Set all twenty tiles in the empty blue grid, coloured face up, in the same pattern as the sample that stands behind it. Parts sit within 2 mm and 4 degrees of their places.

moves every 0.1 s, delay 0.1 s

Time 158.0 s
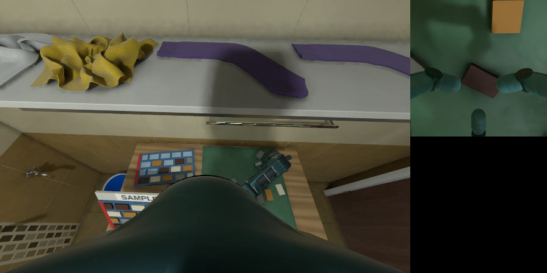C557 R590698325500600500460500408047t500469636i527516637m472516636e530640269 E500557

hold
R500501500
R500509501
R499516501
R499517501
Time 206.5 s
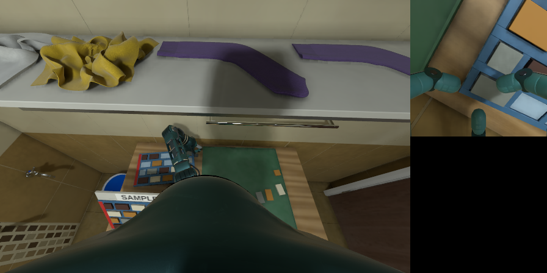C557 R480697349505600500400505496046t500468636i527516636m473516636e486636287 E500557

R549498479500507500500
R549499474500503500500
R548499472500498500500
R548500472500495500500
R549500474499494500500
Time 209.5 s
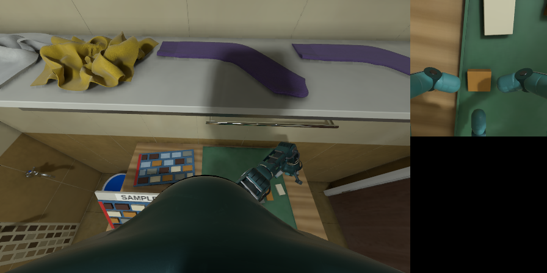C557 R611697318500600500408500539047t500468636i527516636m473516636e545626284 E500557

R499516501
R500513501
R500509500
R500506500
R500504500
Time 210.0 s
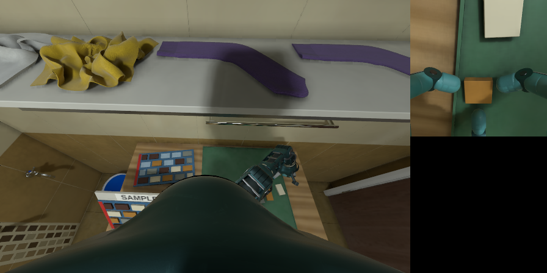C557 R611704318500600500408500539047t500468636i527516636m473516636e547624285 E500557

R500501500500500501500
hold
Rt500502500i498499500m502499500
R499500499t500504500i496497500m504498500
Rt500504500
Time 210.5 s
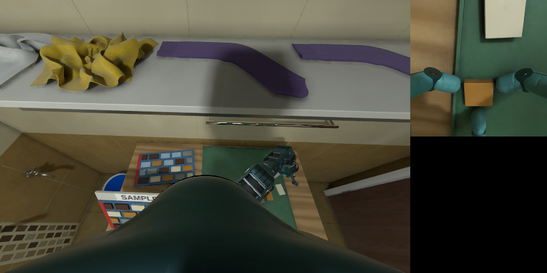C557 R611705318499600500408499539046t500468636i527516636m473516636e548623286 E500557

Rt500505500i496497500m504498500
Rt500505500i496498500m504498500
Rm504498500
Rt500502498i496498497m503498498
Rt500505496i491495494m507496495
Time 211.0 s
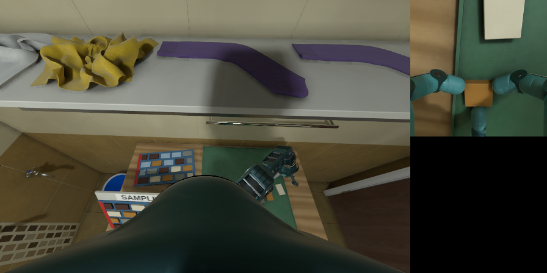C557 R611705318499600500408500539036t500473637i523513637m477513637e548623286 E500557

Rt500508495i488493492m511494493
hold
hold
R500496500
R499491500
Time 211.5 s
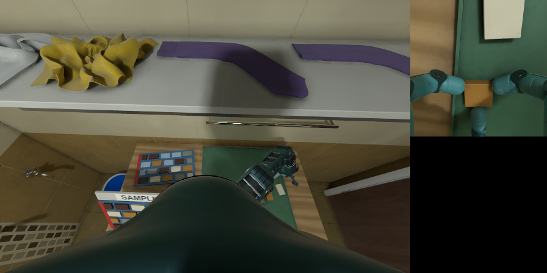C557 R611705318499600500408499539036t500473636i523513637m478513636e548623286 E500557

R494486500500498499500
R487483500500496500500
R473483499500491500500
R461485498499487500500
R450492497498484500500
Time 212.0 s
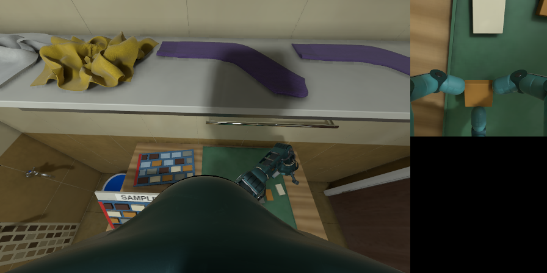C557 R605698318500600500406500533036t500473636i523513637m478513636e539631280 E500557

R445496497499482501500
R442500497499482501500
R442500498498482501500
R442501498498483501500
R442500499499484502500
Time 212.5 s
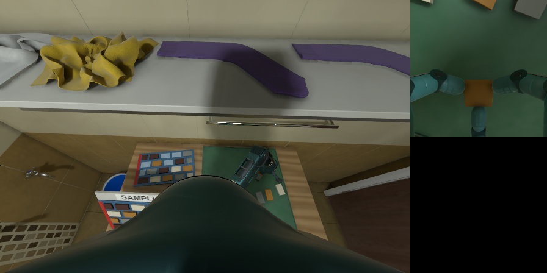C557 R577696316501600497400501502036t500473637i523513637m478513636e517644267 E500557

R442500500499485502500
R443500501498487501500
R443501503498490501500
R443501507499493502500t500508495m510495494
R443501512499497502500
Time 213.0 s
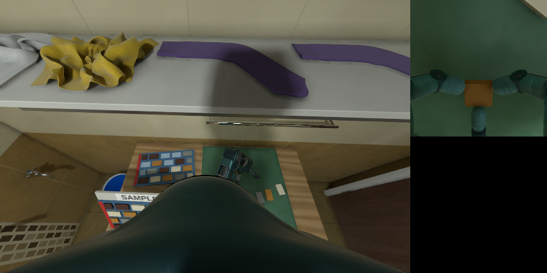C557 R546695316501600495403500477036t500473637i523513637m478513636e505647254 E500557

R444500517499501501500
R447500523499506500500
R449501528499509500500
R451501533499510501500
R452500534499510501500
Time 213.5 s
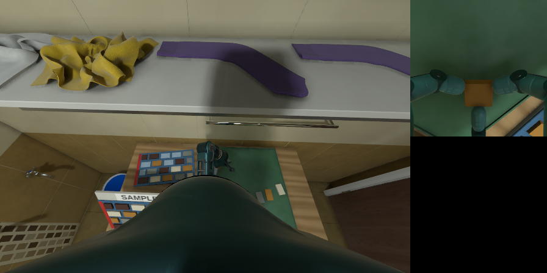C557 R517695325501600493402499481036t500473636i523513637m478513636e502646261 E500557

R452500534500508500500
R451500531501505500500
R449500527
R447500523501499501500
R446500518501495501500
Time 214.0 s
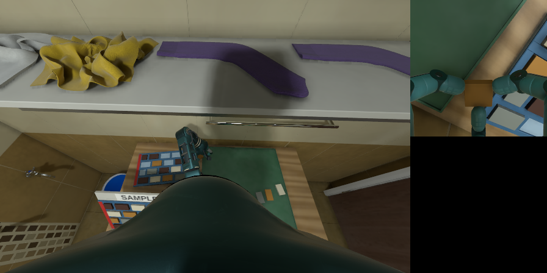C557 R491696342500600493400500492036t500473636i523513637m478513636e492640281 E500557

R444500513501491501500
R443500507501488501500
R443500500502485502500
R445500493502483502500i488492492m510495495
R447500488501481501500
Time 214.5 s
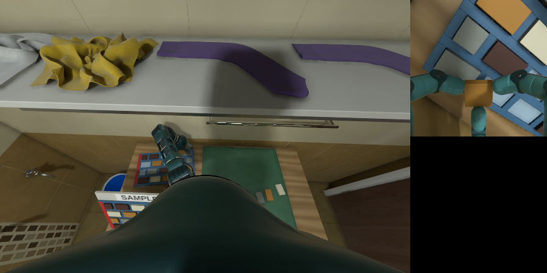C557 R461696347501600495403499475036t500473636i523513637m478513636e477633289 E500557

R450501484501480501500
R454501482501480501500
R458501480501481501500
R460500478501481502500
R461501476501480501500
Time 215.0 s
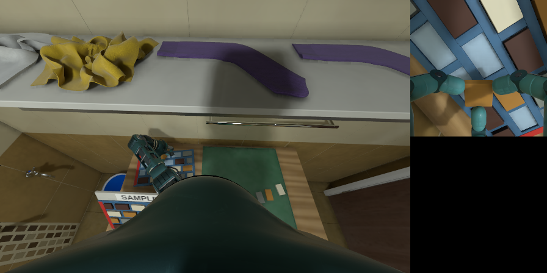C557 R438696339501600497416499445036t500473636i523513637m478513636e466631283 E500557

R463502475501480501500
R464502475501481501500
R465503474501481501500
R469503477501483501500
R474503480501485500500
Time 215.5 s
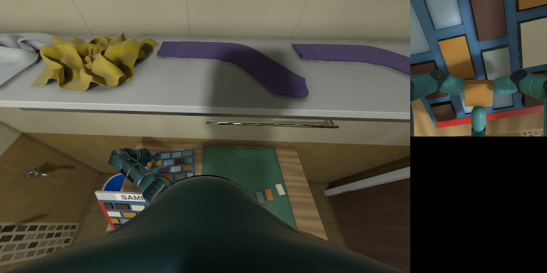C557 R416697325501600499444500417036t500473636i523513637m478513636e460631275 E500557

R482503486501490500500
R489502491500494501500
R495501496500497501500
hold
hold
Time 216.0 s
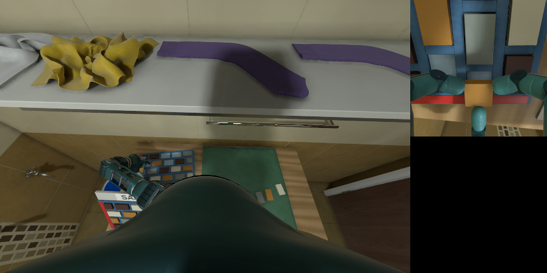C557 R407699318500600501459501409036t500473636i523513637m478513636e457631271 E500557

hold
hold
Re499494501
Re497487502
Re496483502
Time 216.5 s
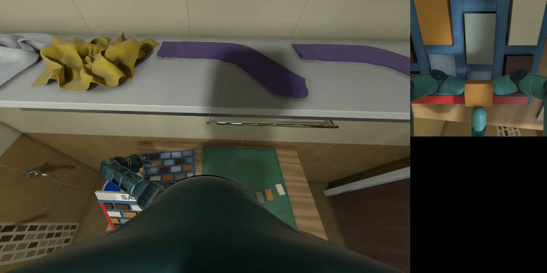C557 R407700318500600501459501409036t500473636i523513637m478513636e457631271 E500557

Re496483502
Re496485502
hold
Ri488492492m510496495
Ri488492492m510496495
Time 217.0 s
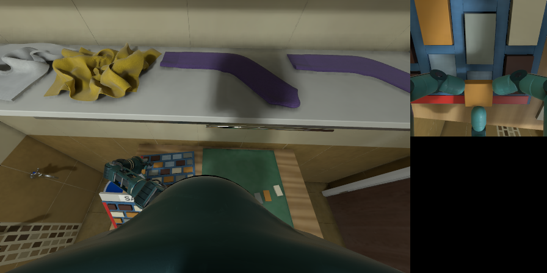C557 R407706318500600501459501409036t500473636i523513637m478513636e455629272 E500557

Ri488492492m510496495
Ri488492492m510496495
Ri488492492m510496495
R500501500i488492492m510496495
R500506499499500500500i488492492m510496495
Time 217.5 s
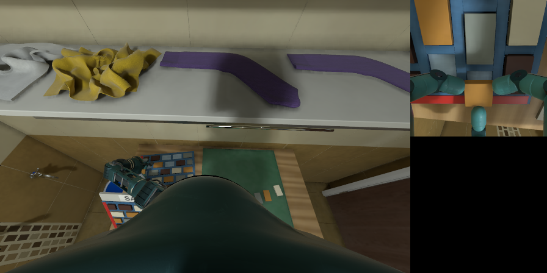C557 R407706318500600501459501409036t500473636i523513637m478513636e455629272 E500557

R500509499i488492492m510496495
R501509499i488492492m510496495
R500507500i488492492m510496495
R500506500i488492492m510496495
R500504500i488492492m510496495
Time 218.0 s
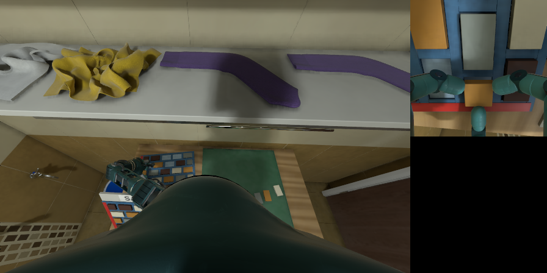C557 R407710318500600500459500409036t500473636i523513637m478513636e454628273 E500557

R500504500i488492492m510496495
Ri488492492m510496495
Ri488492492m510496495
Ri488492492m510496495
Ri488492492m510496495
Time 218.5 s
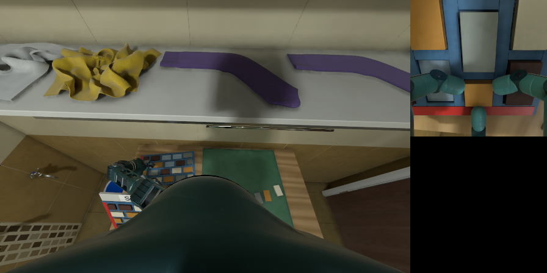C557 R407711318500600500459500409036t500473636i523513637m478513636e453627274 E500557

Ri488491492m510496495
Rt500505497i493495495m506497497
Rt500501500i499499500m501500500
Rt500499500i501500500m499500500
Rt500498500i502501500m498501500
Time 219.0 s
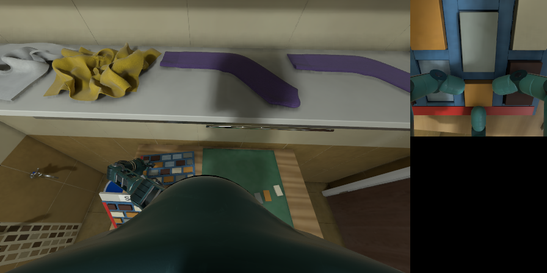C557 R407711318500600500459500409036t500473636i523513637m478513636e453627274 E500557

Rt500497500
Rt500498500i502501500m498501500
hold
hold
R500499500
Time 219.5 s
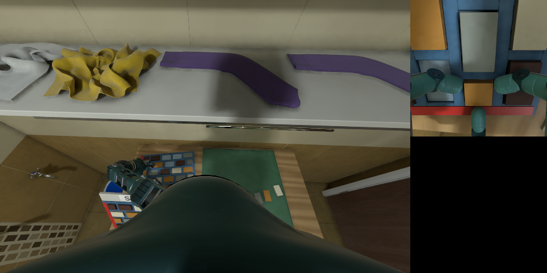C557 R407711318500600500459500409041t500471636i525514637m475514636e453627273 E500557

R500495500
R502490501500501500500t500497500i502501500m497502500
R507485503500503500500
R515483507499506500500t500498500i502501500
R526484512498510500500
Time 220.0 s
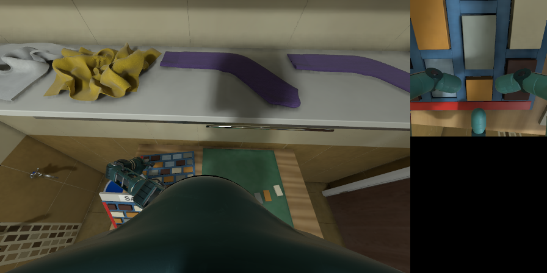C557 R408707318500600500457500410045t500469636i526515637m473515636e456629273 E500557

R536489517498513500500
R544495521498516500500
R550498523497519500500
R552499523497520500500
R553500522498519499500
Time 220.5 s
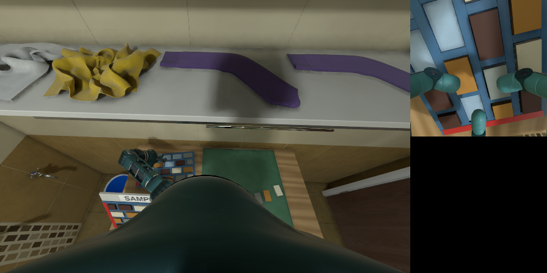C557 R427702328499600496435496424047t500468636i527516637m472516636e467635275 E500557

R554500519498519498500
R554499515498519498500
R555499510499519499500
R555500505499519498500
R555500498499519498500
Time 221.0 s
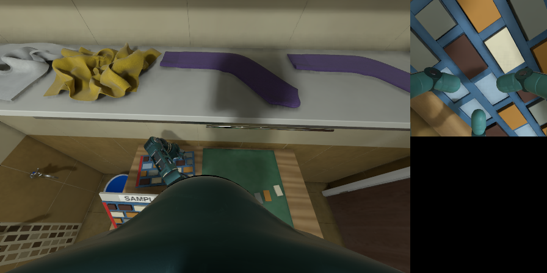C557 R456702337498600493413495451047t500468636i527516637m472516636e480638279 E500557

R554500493499519498500
R553500487500519498500
R551500481500519498500
R550500476500519498500
R549501473500519497500
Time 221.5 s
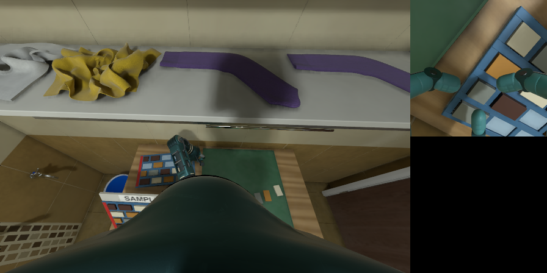C557 R485702332498600492401496485047t500468636i527516637m472516636e492643272 E500557

R548501470500519497500
R546501468501519498500
R545500467501519498500
R545500466501519498500
R545501465501519498500
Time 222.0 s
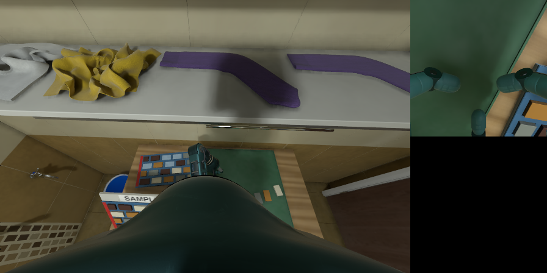C557 R510702317498600495402499520047t500468636i527516637m472516636e501647258 E500557

R544502464501519498500
R543502464501519498500
R543502464501519498500
R544503464501519498500
R542505466501518498500
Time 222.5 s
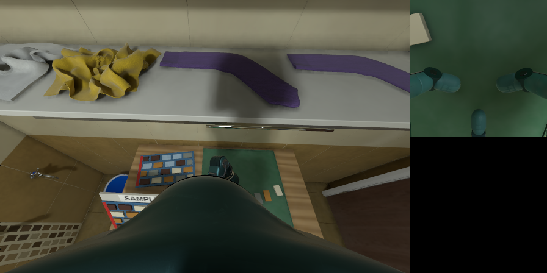C557 R534703298498600498415500553047t500468636i527516637m472516636e501647245 E500557

R538505470501516498500
R530504476500513499500
R521503484500509499500
R512503491500505499500
R505501497
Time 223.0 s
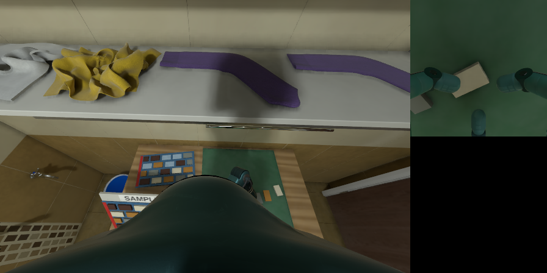C557 R551705283499600500433499574047t500468636i527516637m472516636e499647244 E500557

hold
hold
R500500500
R500503500
R500510501
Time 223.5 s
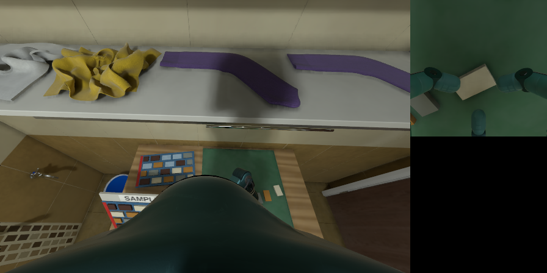C557 R553705283500600500434500575047t500468636i527516637m472516636e500647244 E500557

R500515501500500499500
R501514501
R500511500
R500508500
R500506500
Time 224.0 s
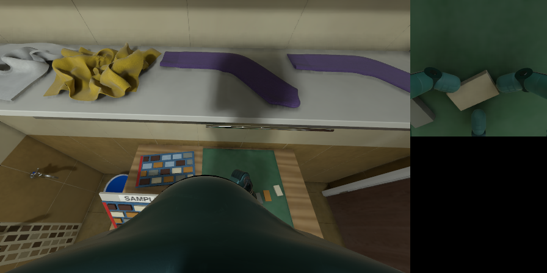C557 R553711283500600500434500575047t500468636i527516637m472516636e500647245 E500557

hold
hold
Rt500501500i498499500m501499500
Rt500504500i495497500m504498500
hold
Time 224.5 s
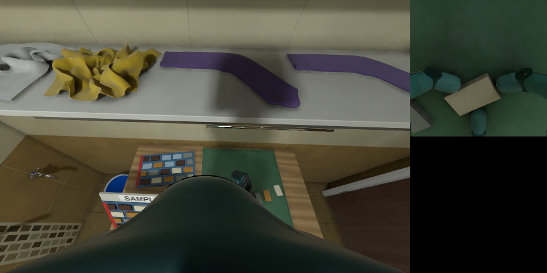C557 R553713283501600500434500575047t500468636i527516637m472516636e500647245 E500557

Rt500503500i495497500m504498500
Rt500505500m504498500
Rt500501499i498499498m501499499
Rt500503498i495497496m504497497
Rt500505497i492496495m508496495
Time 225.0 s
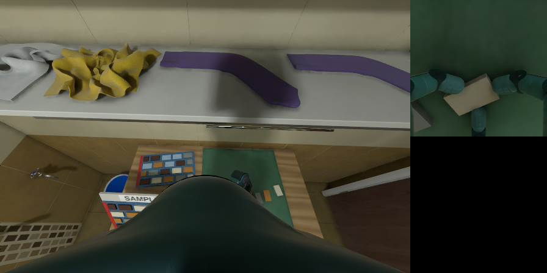C557 R553713283501600500434500575037t500472637i522513637m476514637e500647245 E500557

Rt500506497m508495495
hold
hold
R500496500
R499491501499499500500
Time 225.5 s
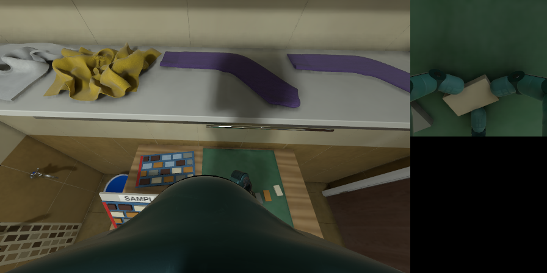C557 R553713283501600500434500575036t500472636i521512635m476514636e500647245 E500557

R496486504499497500500i496498498
R491483509500495500500
R481483517500491500500i498499500m508495496
R472486524500488501500
R464490531500484501500t500507496m508494495
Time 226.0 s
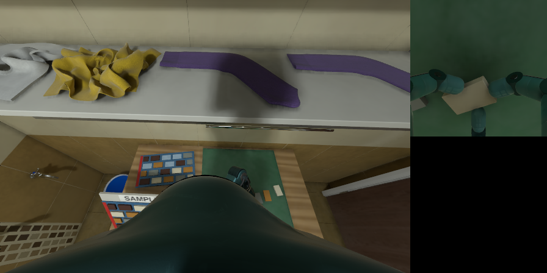C557 R550706285501600500430501571034t500472637i519511634m476514636e500647244 E500557

R460494536500481501500t500508495i496498498m510493494
R458497538500480501500i495497498m511492493
R457499538500481501500t500509495m511492493
R457500538500480501500m511492493
R457500538500480501500m511492493
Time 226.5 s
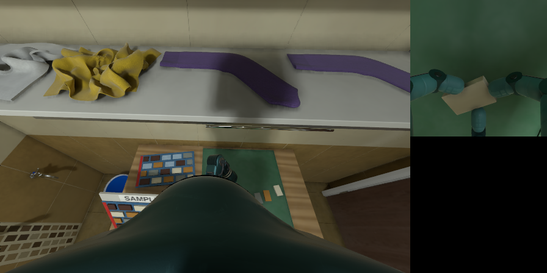C557 R528702305501600499410502543034t500473636i519511635m476514636e502647247 E500557

R456501538500480501500m511491493
R456501537500480502500m510491493
R455500536500481502500i496498498m510491493
R454500536500481501500m510491493
R454500533500480501500m510491493
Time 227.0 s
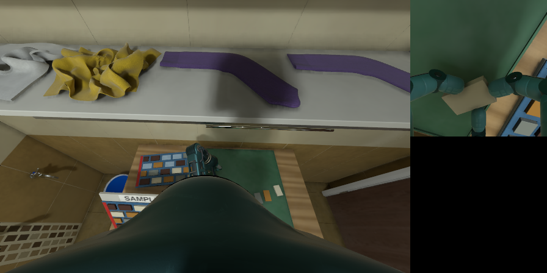C557 R504703324501600498400501508034t500473637i519511635m476514636e499646261 E500557

R453499530500480501500m510491493
R452499526500480501500m510491493
R452499523500481501500i497498499m510491493
R453500518501481501500m510491493
R455500513501480501500t500509494m510491493
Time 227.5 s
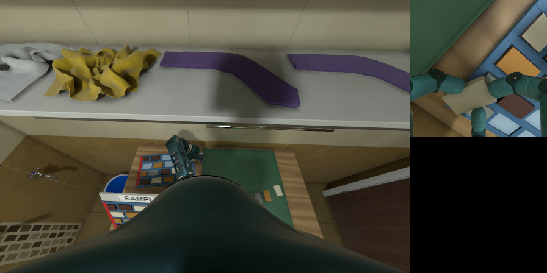C557 R479703339501600498404500472034t500473637i519511635m476514636e489642275 E500557

R457500508500480501500i497499499m510491493
R459499504500481501500m509491493
R462499501501481501500i498499499m509491493
R465500498501481501500m509491493
R468500497500480500500t500506496i501501500m506492495
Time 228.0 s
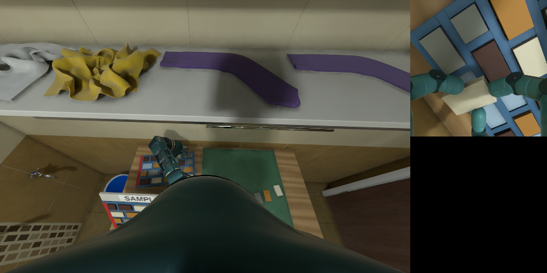C557 R456703343501600498420500439034t500473636i519511635m476514636e480638279 E500557

R471500496500480500500m506492495
R473499495500481501500i500500501m507492495
R474499494500481501500i499500500m507491494
R476499494500481501500t500507496m508491494
R478500494500481500500m508491494
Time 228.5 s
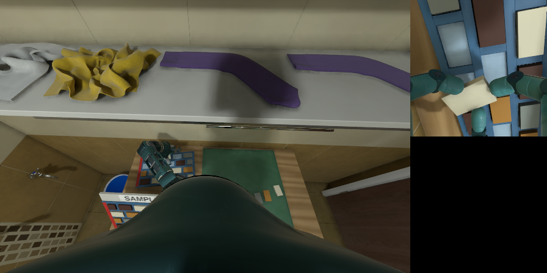C557 R441703340502600499447500415035t500472636i520511636m476514636e475637277 E500557

R479500494500480500500m508491494
R480500494500480501500m508491494
R481500494501481501500m508491494
R482500494501481501500m508491494
R483500494500481500500m508491494
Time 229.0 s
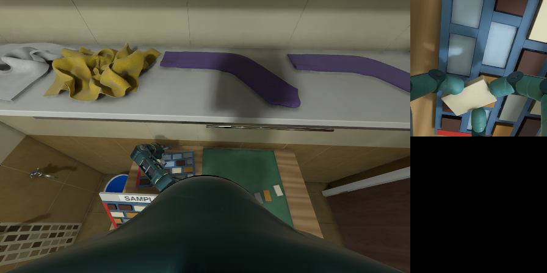C557 R430703337502600500481500402035t500472636i520511636m476514636e473638275 E500557

R483500494500481500500m508491494
R483500494500480500500m508491494
R484500494500480500500m508491494
R484501494499481500500t500508495i499500500m508491494
R485502495499481501500t500507496m508491494
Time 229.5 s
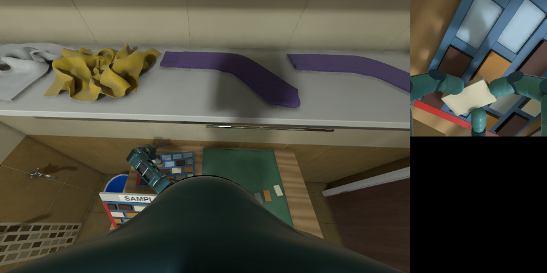C557 R421703334502600500517500402035t500472636i520511636m476514636e472638273 E500557

R485503495500481501500m508491494
R485505495500481500500t500508496m508491494
R486506495500483500500t500507496m508491494
R489505496500486501500t500508496m508491494
R493504497500490501500t500507496m508491494
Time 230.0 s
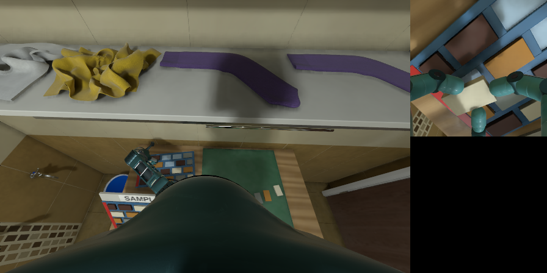C557 R413705331502600500547499412035t500472636i520511636m476514636e470637274 E500557

R495503498500494500500m508491494
R498502499500497500500m508491494
Rm508491494
Rm508491494
R500499500m508491494
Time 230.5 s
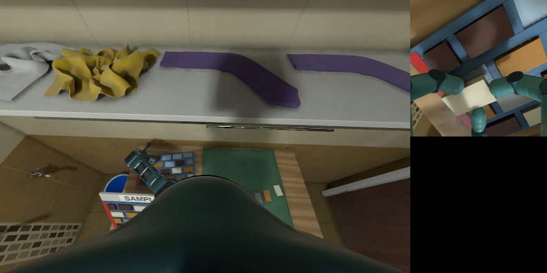C557 R410706330502600501559499419035t500472636i520511636m476514636e469636274 E500557

R500500500m508491494
R501502500m508491494
R502505501m508491494
R502507501m508491494
R501508501m508491494
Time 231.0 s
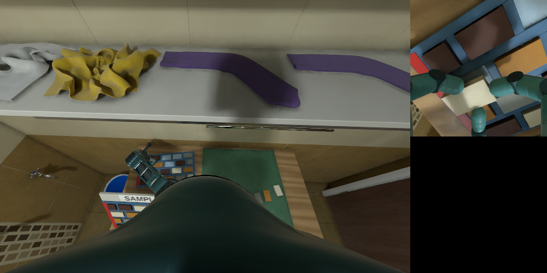C557 R411707331502600501559499419035t500472636i520511636m476514636e470636274 E500557

R501506500m508491494
R500505500m508491494
R500503500m508491494
R500502500m508491494
Rm508491494
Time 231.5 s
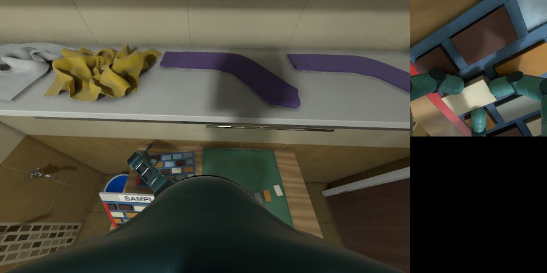C557 R411711331502600501559499419035t500472636i520511636m476514636e469636275 E500557

Rm508491494
Rm508491494
Rm508491494
R500500500t500506497m506493496
Rt500502499m502498499
